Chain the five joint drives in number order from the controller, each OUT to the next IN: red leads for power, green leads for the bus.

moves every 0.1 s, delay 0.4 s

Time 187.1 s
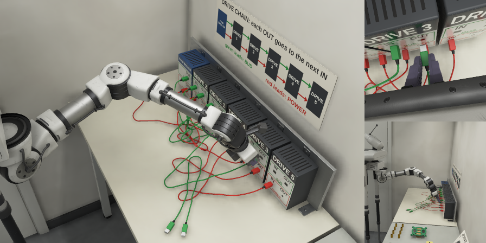C543 R559738463544587524548501412014e453677488

R509500504
R509501505e503499496
R510501505
R510501505
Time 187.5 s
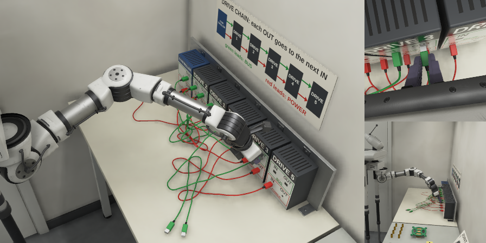C543 R562738465543587525548501412014e455678487

hold
hold
R503501501
R499500499
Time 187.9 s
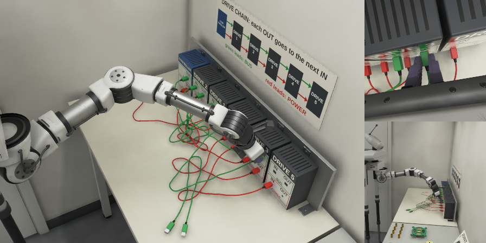C543 R564737466542587525548501412014e456678485

R498500499
hold
hold
R500500500
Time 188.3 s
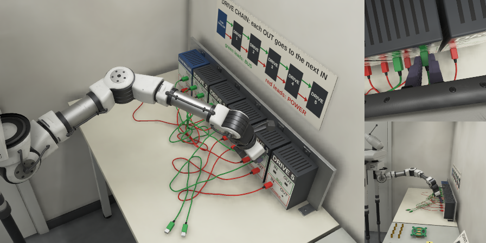C543 R564737466542587525548502412014e456678485

R501500500500500500513
hold
hold
hold
hold
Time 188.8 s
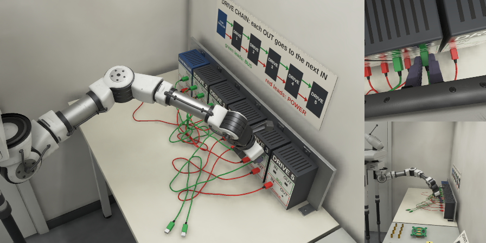C543 R564738466544586525548501412014e455678486

hold
hold
hold
R495493498
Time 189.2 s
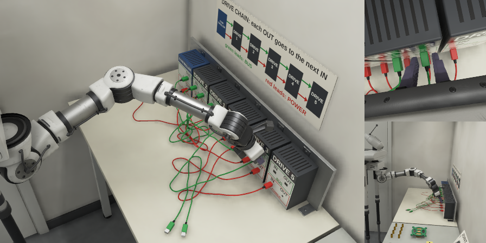C543 R564738466544586525548501412027e455678486

R489486494500501500500
R482483489500507500500
R477487485500516500500e479488517
R471496481500527500500
R467503477500535500517
R465510474500540500500e468514529
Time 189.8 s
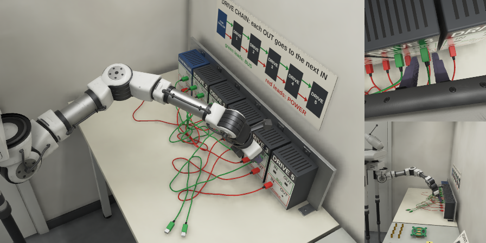C543 R561734464544586525547501412027e454676487

R466511473500542500500e471517525
R465512473500543500500e475521521
R465512473500544500500e480527517
R465512473500544501500e485529513
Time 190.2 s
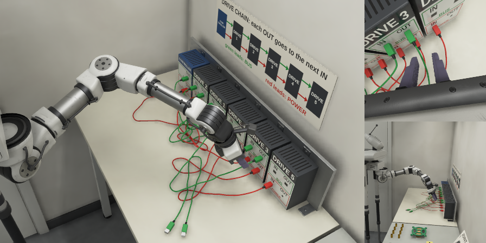C543 R549733456550586506510501400027e444675496

R465512473500543501500e491528508
R465512472500543500500e495528505
R465513473500543500500
R465512473500543501500e507524497
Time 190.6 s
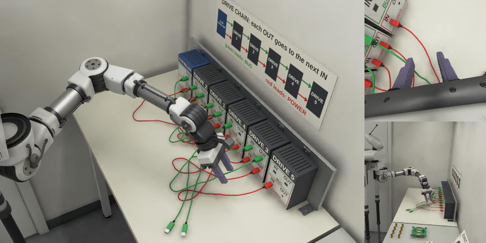C543 R537737446546586481459501409044e433682504

R465513473500543501500e511520494
R467515474500541501500e515517491
R470518476500538500500e517517489
R475521481500530500500e514516490
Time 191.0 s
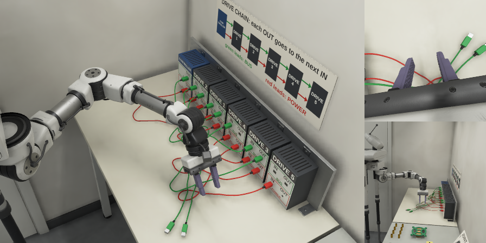C543 R521742434524587456411501454044e431693507

R482520486500522500500e511512492
R491512493500512500500
hold
hold
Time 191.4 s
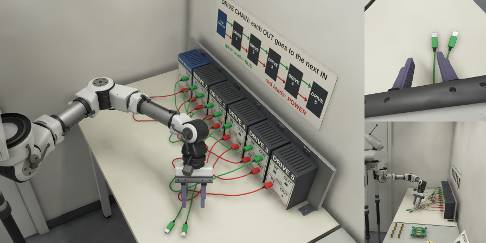C543 R510747425499587450400500502044e436701504

R500500501
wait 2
R499504496500500500483
R498508493
R497512489
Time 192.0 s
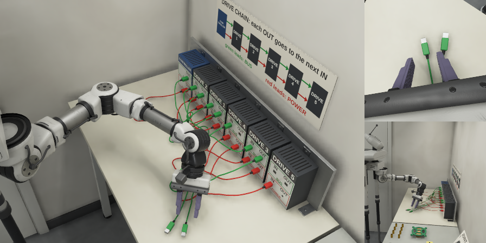C543 R505753421489586451403500522044e438704502

R496513489
R497513490
R498512493
R499510496
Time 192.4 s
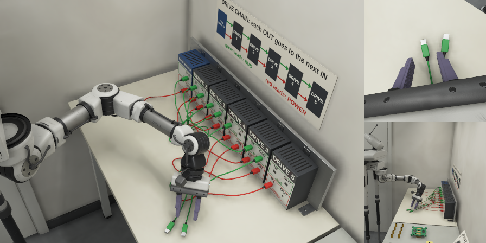C543 R505754420489586451403500522044e439705502

R499507498
R500504499501500500500
hold
hold
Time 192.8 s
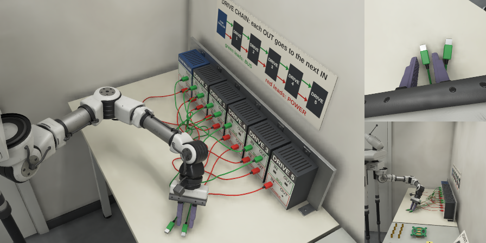C543 R504759416489586451403500522027e440708500

hold
hold
hold
R500500500500500500473
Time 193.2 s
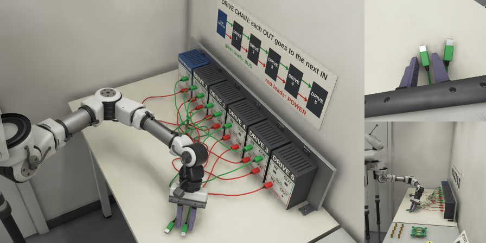C543 R504761415489587452403500522027e440709500

hold
hold
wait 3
R500495500
R500487501500499500500e499492502
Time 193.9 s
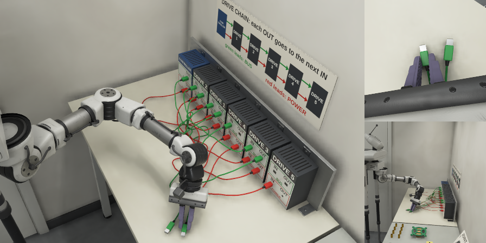C543 R504761415489587452403500522015e440709500

R503476502500496500500e499485503
R507466504500492500500e498480504
R513462506499485500500e496478505
R519464509499477500500
R525472513499469500500
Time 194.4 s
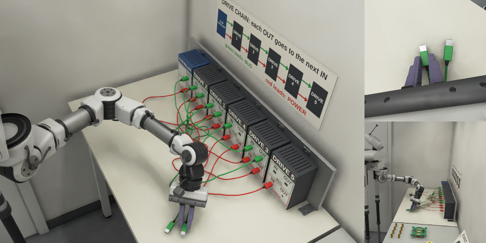C543 R504759415489587452402500522014e440708500

R530482515499464500500
R533490516500461500500e492480505
R534493517500460500500e497475501
R534493517500460500500e498473500
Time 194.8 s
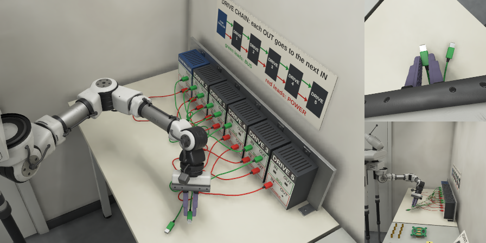C543 R508745418499587450400500502014e438699502

R533494516499460500500e504474495
R533493516499460500500e509474491
R533494516500460500500e514475487
R534494516500460500500e518475483
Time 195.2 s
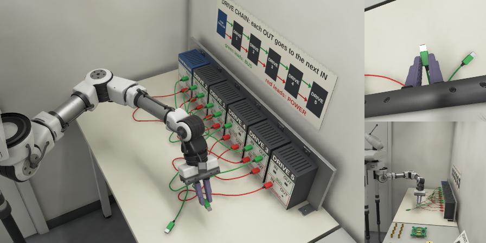C543 R521740424524587457412500452014e435691504

R534494517500459500500e522478479
R533493517499459500500e525481475
R533493516499459500500e528486472
R533495516500461500500e530490469
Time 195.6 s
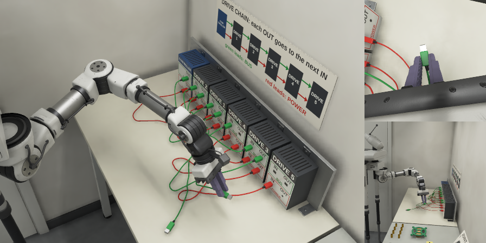C543 R533738431541587472445500416014e438681501

R533497516500464500500e530494467
R530501516500471501500e527500470
R528504514500481500500e522506476
R524508513500490500500e516510484
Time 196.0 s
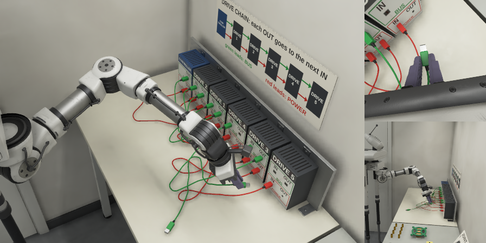C543 R548735439550587502505500400014e448674492

R520510510e510510490
R513508507500499500500
hold
hold
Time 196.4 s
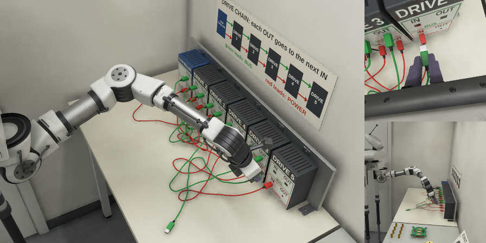C543 R559734444545587521542500409014e459673480

hold
hold
R504500502500500501500
R508500504501499502500
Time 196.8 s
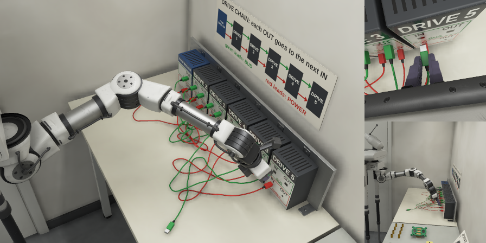C543 R566738448544587524548500412014e462676477

R510501504
R509501503
R507500504
R507499504
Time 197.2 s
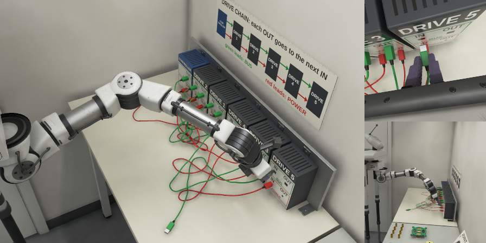C543 R567737449543587524548500412014e462677477

R508500504
R509500504500500499500
R509500505
R511500506
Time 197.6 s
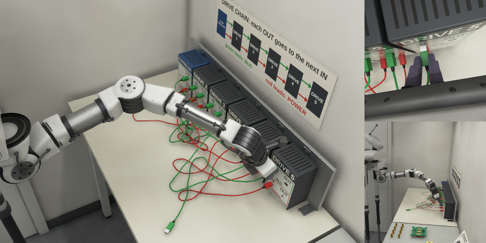C543 R570738450542587525548502412014e465678474

hold
hold
R507501504
hold
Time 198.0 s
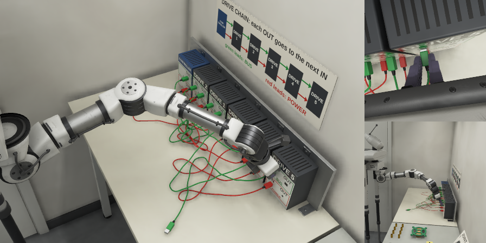C543 R572738451541588524548502412014e466679473

hold
R503500502
R499500500
R499500499
R499500499
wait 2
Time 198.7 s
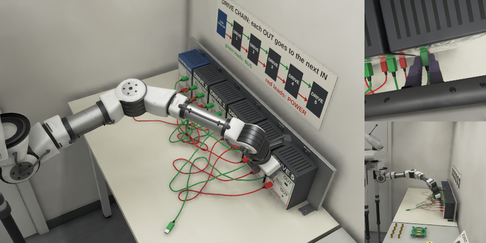C543 R572738451541588524548502412014e466680473

R500500500
R501500500500500500513
hold
hold
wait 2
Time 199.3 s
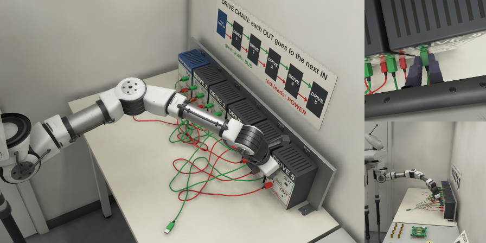C543 R572738451542587525548501412014e465679474

hold
hold
hold
hold
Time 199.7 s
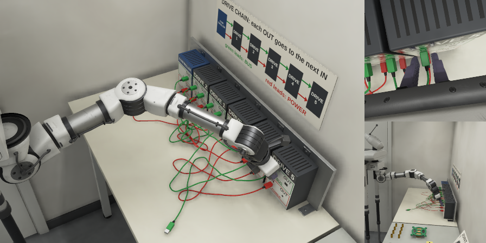C543 R572738451542587525548501412025e465679473

R495493498e497492502
R489486495500502500500e493486506
R481482492500508500500
R474486489500515500500
R468494488500526500500
R463503487500535500517e466501540
R460509487500540500500e464507540
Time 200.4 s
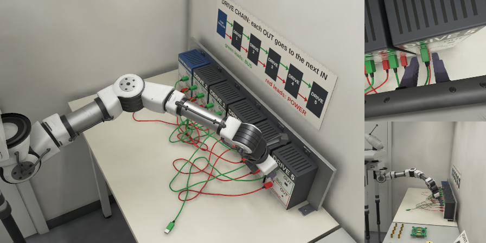C543 R569734450543587524547501412027e464677474

R459510486500542500500e464512537
R459510485500543500500e467521533
R459510486500543500500e470524528
R459511486500543500500e474527523
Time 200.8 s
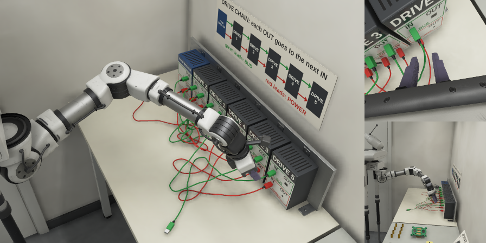C543 R556733444549587506510501401027e454674487

R459511486499543500500e480529517
R459511485499543500500e484530513
R459511485500544500500e490530508
R458511485500544500500e496525504
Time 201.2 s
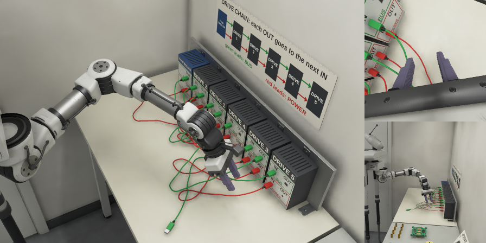C543 R542736439546587482460501408044e440681500

R458511485500543501500
R459511485500543501500
R459511485500543501500e509517494
R461515485500541500500e509513494
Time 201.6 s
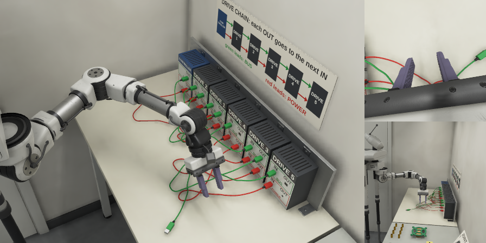C543 R523741432524587457412501453044e433692505

R463518487500538500500e510511493
R471520489500531501500e510511493
R480518493500522501500
R489513496500511501500
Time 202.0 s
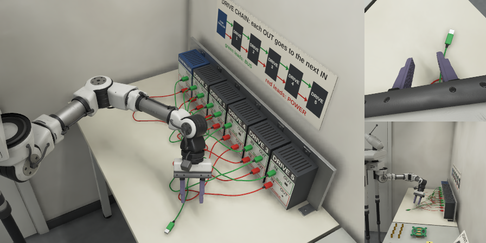C543 R507745426495587451400500510044e434700505

hold
R500500500501500500500
hold
hold
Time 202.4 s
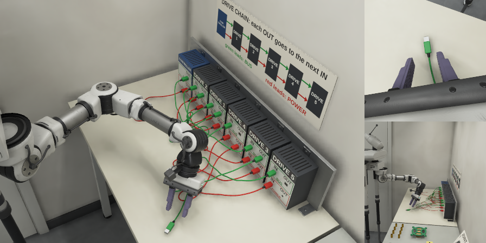C543 R497752422478586455411500545044e438704502

R498504498500501500483
R496508495
R494511491500502500500
R493512490500502500500
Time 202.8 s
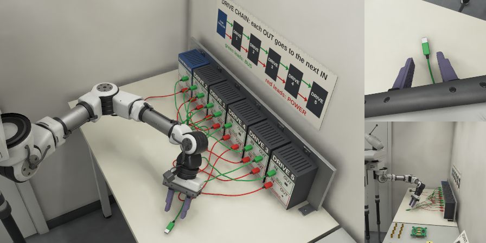C543 R496753422476587456412500548044e438705502

R494513492
R496513495
R498510497
R499507498
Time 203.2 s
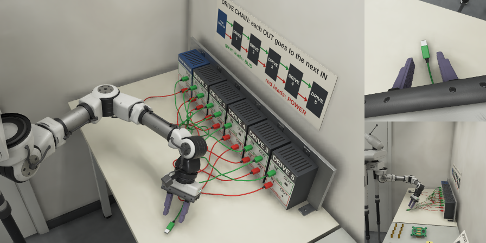C543 R494756420475587457413500550040e439706501

hold
R500501499
hold
hold
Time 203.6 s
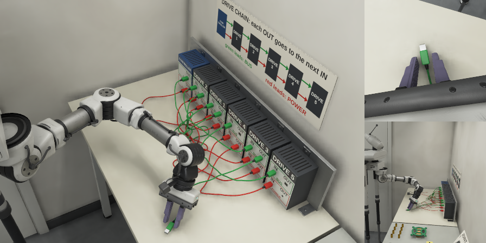C543 R493760418475587457414500550027e439709501

hold
R500500500500500500473
hold
hold
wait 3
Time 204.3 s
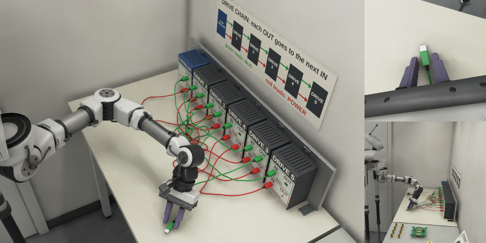C543 R493761417475587457414500550027e439710501

R500496500
R500488501e500490502
R502476503500497500500
R504465508500492500500
R509462514499485500500
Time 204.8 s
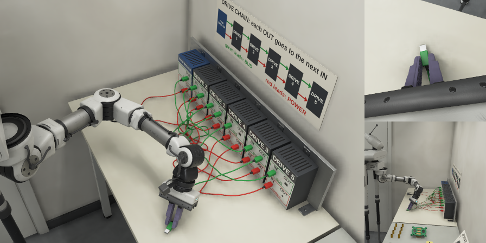C543 R493761417475587457414500550014e439710501

R514465522499477500500e480480514
R518474529500469501500
R521483534500463500500
R523490537499461500500e468491515
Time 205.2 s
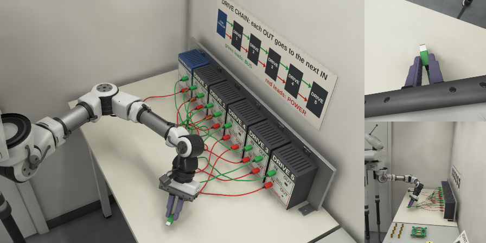C543 R494750419478587456410500544014e438705502

R524493538499460500500e468488514
R524495538500460500500e472485511
R523496537500459500500e476485508
R524494537500459500500e480482506
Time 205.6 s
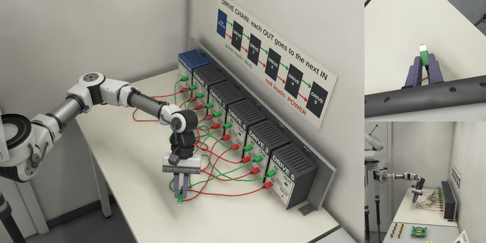C543 R500741429496587451400500508014e428699508

R523495537500460500500e484480504
R524494537500460500500e491477501
R523495537500459500500e495475499
R523494537500459500500e500475497
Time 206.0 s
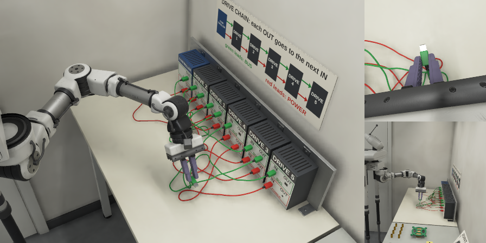C543 R511739446526587457415500447014e417694512

R523494537500459500500e508476494
R524495537500460500500e513477492
R524495537499459500500e520479489
R524495536499461500500e523483488
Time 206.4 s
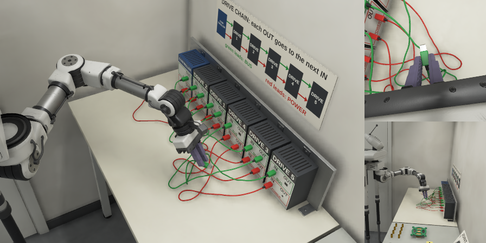C543 R520737461545587478457500410014e413685513

R524496534500463500500e527489487
R524501530500471500500e528495487
R524506524500480500500e525501489
R522509518500489500500
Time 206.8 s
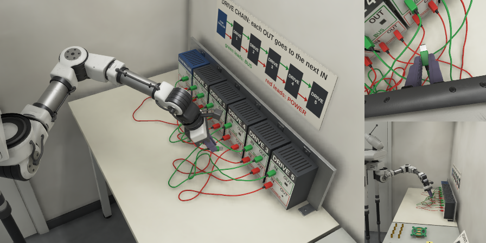C543 R529735477549587505512499401014e417676510

R519509511
R513507506
R506503503
hold
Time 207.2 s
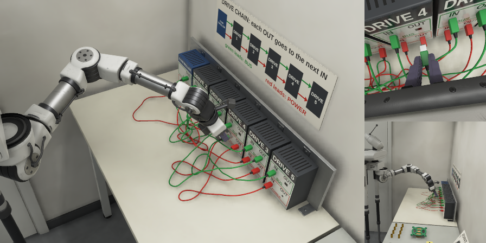C543 R539735488544587523546500411014e427674505

hold
hold
hold
R503500500501500501500
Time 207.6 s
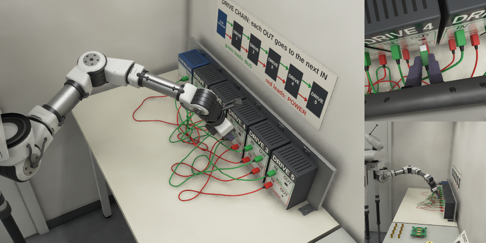C543 R543738491544587524548500412014e432676504

R506499501501500502500
R508499502
R508500504
R507500504
R507500504
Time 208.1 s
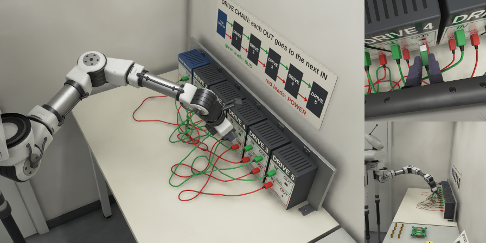C543 R543738491544587524548500412014e433676504

R509500504
R509501504
R510501505
R511501506e505501497
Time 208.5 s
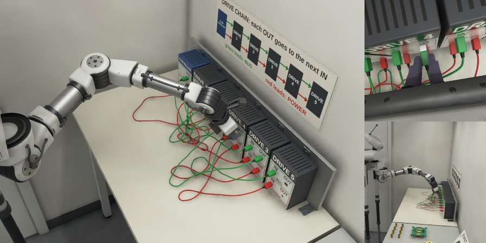C543 R546738492542587524548501412014e435677502

R509501504e504498497
R508501504
R508501504501500497500
hold
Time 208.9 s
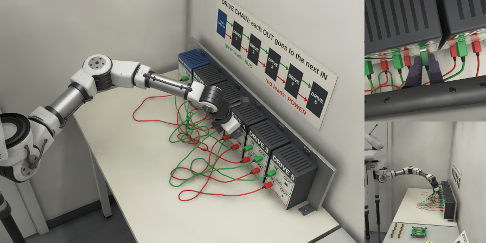C543 R547737493541588524548502412014e437678501

hold
R503501501
R499501499
hold
R499500499
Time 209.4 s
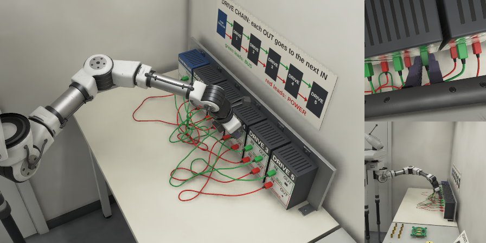C543 R548737493540588524548502412014e438677500

hold
hold
R500500500
R501500500500500500513
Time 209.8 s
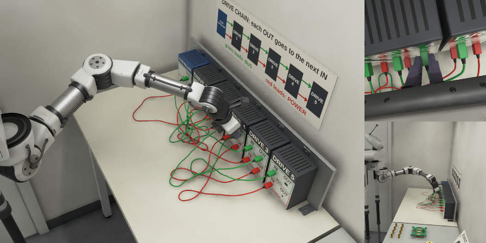C543 R548738493543587525548501412014e437677501

hold
hold
hold
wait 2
R499499500
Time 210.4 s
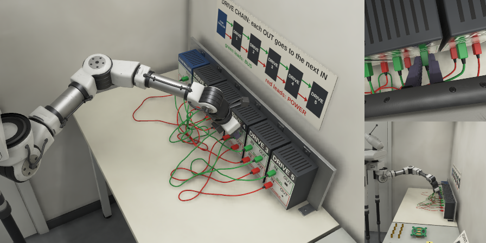C543 R548738493543587525548501412014e437677501

R496494498
R491488497
R484482498
R478479502
